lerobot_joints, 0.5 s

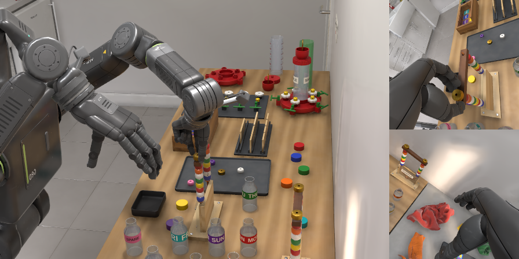R joints 134 58 -78 98 -87 103 -140, 436 -303 432, 0 0 -100, 100 0 0, 96, tips 15 -12 123, 21 106 124, 4 106 125, -13 107 122, -28 104 102. L joints 130 -4 -127 60 132 -115 166, 488 65 246, 0 0 -100, 50 -87 0, 28, tips 15 -25 124, 24 -68 125, 6 -68 126, -10 -40 60, -21 -39 55. Torso joints 233. Base. Camera 745 -1081 914, -20 87 -46, 98 20 -5
{"right_j1.pos": 133.8, "right_j2.pos": 58.3, "right_j3.pos": -77.6, "right_j4.pos": 98.4, "right_j5.pos": -87.4, "right_j6.pos": 103.3, "right_j7.pos": -139.6, "right_grip.pos": 100, "right_thumb_x.pos": 15.0, "right_thumb_y.pos": -12.0, "right_thumb_z.pos": 123.1, "right_index_x.pos": 21.1, "right_index_y.pos": 105.6, "right_index_z.pos": 124.2, "right_middle_x.pos": 4.0, "right_middle_y.pos": 106.3, "right_middle_z.pos": 125.3, "right_ring_x.pos": -12.5, "right_ring_y.pos": 106.7, "right_ring_z.pos": 121.6, "right_little_x.pos": -28.1, "right_little_y.pos": 104.4, "right_little_z.pos": 102.2, "left_j1.pos": 130.0, "left_j2.pos": -4.2, "left_j3.pos": -127.2, "left_j4.pos": 60.3, "left_j5.pos": 131.7, "left_j6.pos": -115.3, "left_j7.pos": 166.4, "left_grip.pos": 30, "left_thumb_x.pos": 15.1, "left_thumb_y.pos": -24.8, "left_thumb_z.pos": 124.4, "left_index_x.pos": 24.3, "left_index_y.pos": -68.0, "left_index_z.pos": 125.4, "left_middle_x.pos": 6.2, "left_middle_y.pos": -68.4, "left_middle_z.pos": 125.6, "left_ring_x.pos": -10.0, "left_ring_y.pos": -40.2, "left_ring_z.pos": 60.4, "left_little_x.pos": -21.4, "left_little_y.pos": -39.2, "left_little_z.pos": 54.6, "t1.pos": 233.1, "forward.pos": 0.0, "left.pos": 0.0, "turn_left.pos": 0.0}

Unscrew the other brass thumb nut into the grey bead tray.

{"right_j1.pos": 133.6, "right_j2.pos": 58.4, "right_j3.pos": -77.7, "right_j4.pos": 98.7, "right_j5.pos": -87.4, "right_j6.pos": 103.2, "right_j7.pos": -139.5, "right_grip.pos": 100, "right_thumb_x.pos": 14.9, "right_thumb_y.pos": -12.0, "right_thumb_z.pos": 123.1, "right_index_x.pos": 21.1, "right_index_y.pos": 105.6, "right_index_z.pos": 124.2, "right_middle_x.pos": 3.9, "right_middle_y.pos": 106.3, "right_middle_z.pos": 125.3, "right_ring_x.pos": -12.6, "right_ring_y.pos": 106.7, "right_ring_z.pos": 121.6, "right_little_x.pos": -28.2, "right_little_y.pos": 104.3, "right_little_z.pos": 102.2, "left_j1.pos": 133.1, "left_j2.pos": 4.6, "left_j3.pos": -117.2, "left_j4.pos": 83.1, "left_j5.pos": 108.3, "left_j6.pos": -104.2, "left_j7.pos": 140.2, "left_grip.pos": 30, "left_thumb_x.pos": 15.1, "left_thumb_y.pos": -25.3, "left_thumb_z.pos": 124.4, "left_index_x.pos": 24.3, "left_index_y.pos": -68.3, "left_index_z.pos": 125.4, "left_middle_x.pos": 6.2, "left_middle_y.pos": -68.3, "left_middle_z.pos": 125.6, "left_ring_x.pos": -10.1, "left_ring_y.pos": -41.3, "left_ring_z.pos": 65.0, "left_little_x.pos": -21.4, "left_little_y.pos": -40.3, "left_little_z.pos": 58.2, "t1.pos": 234.6, "forward.pos": 0.0, "left.pos": 0.0, "turn_left.pos": 0.0}
